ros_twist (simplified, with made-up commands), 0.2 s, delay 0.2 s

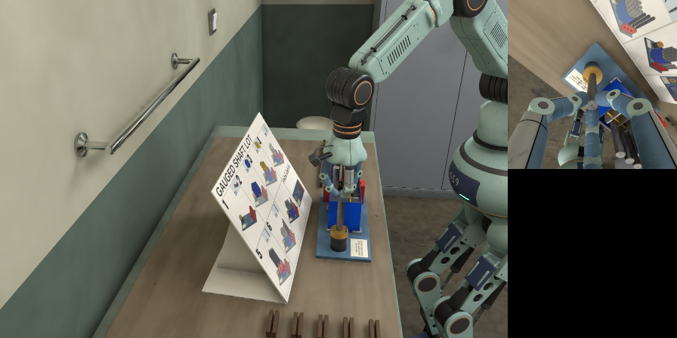R 521 217 177, 0 -1 -100, -8 -100 1, 10, tips 0 -13 146, 11 6 146, -12 7 146. Base. Camera 873 1106 750, -15 -87 -47, -98 18 -3

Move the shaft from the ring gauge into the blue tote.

twist: {linear: {x: 0.000, y: 0.000, z: 0.064}, angular: {x: 0.00, y: 0.00, z: 0.00}}
gripper: {position: 0.000}
thumb: {thumb_x: 0.000, thumb_y: 0.009, thumb_z: -0.010}
index: {index_x: -0.008, index_y: -0.001, index_z: -0.013}
middle: {middle_x: 0.007, middle_y: -0.009, middle_z: -0.012}
cmd_vel: {linear: {x: 0.000, y: 0.000}, angular: {z: 0.00}}
